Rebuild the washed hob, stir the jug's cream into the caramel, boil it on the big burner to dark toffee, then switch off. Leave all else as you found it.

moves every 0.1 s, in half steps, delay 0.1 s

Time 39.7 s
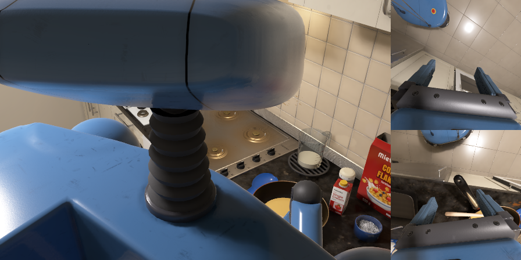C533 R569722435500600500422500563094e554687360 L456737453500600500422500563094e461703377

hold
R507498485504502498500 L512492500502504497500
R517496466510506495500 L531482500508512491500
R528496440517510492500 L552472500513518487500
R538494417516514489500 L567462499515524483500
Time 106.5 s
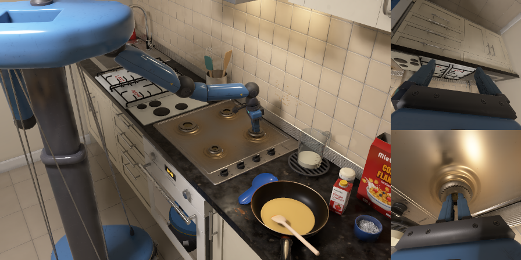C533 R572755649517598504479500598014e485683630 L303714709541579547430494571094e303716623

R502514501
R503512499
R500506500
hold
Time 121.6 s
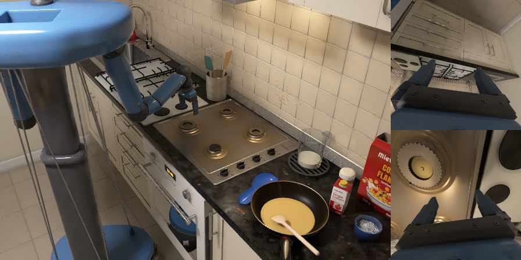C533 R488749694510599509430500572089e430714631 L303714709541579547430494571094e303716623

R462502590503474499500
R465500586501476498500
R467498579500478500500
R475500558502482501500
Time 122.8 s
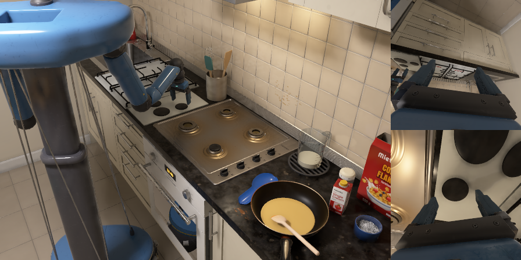C533 R477751721507599512414500551089e433710647 L303714709541579547430494571094e303716623

R502528501
R502524501
R502518501
R500510500
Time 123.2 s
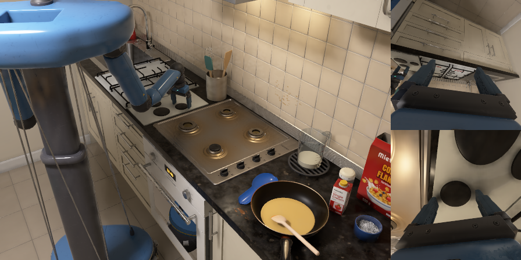C533 R478758721507599512414500551089e433710646 L303714709541579547430494571094e303716623

hold
hold
R500498500500498500476
hold
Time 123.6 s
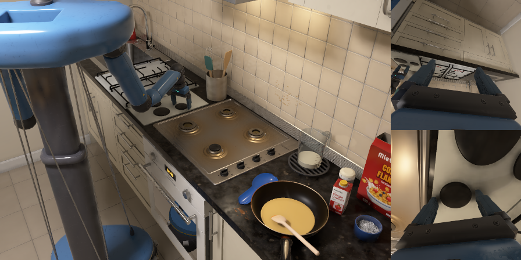C533 R477759721507599512414500551089e433710646 L303714709541579546430495571094e303716623

hold
hold
hold
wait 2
R500500500501500498490
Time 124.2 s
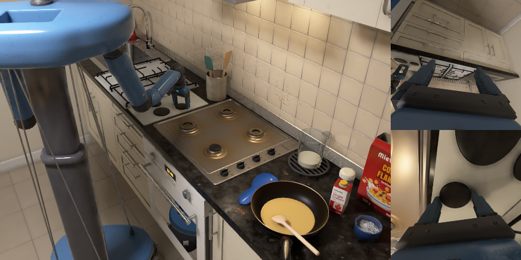C533 R478759721507599512414500550071e433710646 L303714709541579546430495571094e303716623

hold
R500500500
hold
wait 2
R500478500
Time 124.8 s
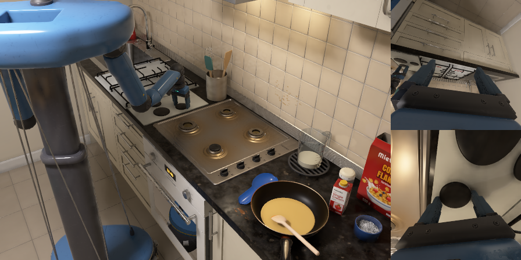C533 R478759721507599512414500550071e433710646 L303714709541579547430494571094e303716623

R507456497500502500500
R532450490500508500500
R564458481499512502500
R585476473499516502500
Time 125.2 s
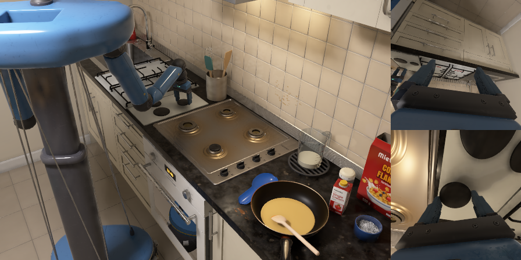C533 R482750720508599512416500554071e435709647 L303714709541579546430495571094e303716623

R596494471500520500500
R600500468501520498500
R597498469501520498500
R596498468498520499500
